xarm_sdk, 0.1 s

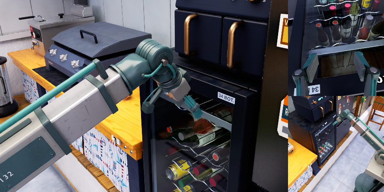R 731 -41 572, 57 7 -82, 4 99 11, 66. Base. Camera 152 -636 981, 53 74 -41, 80 -60 -5
arm.set_servo_cartesian([730.8, -40.5, 571.8, 172.2, 34.5, 173.4])
arm.set_gripper_position(584)
base.move(0.0, 0.0, 0.0)

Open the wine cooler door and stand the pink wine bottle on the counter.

arm.set_servo_cartesian([735.8, -40.7, 574.8, 179.2, 37.9, 185.0])
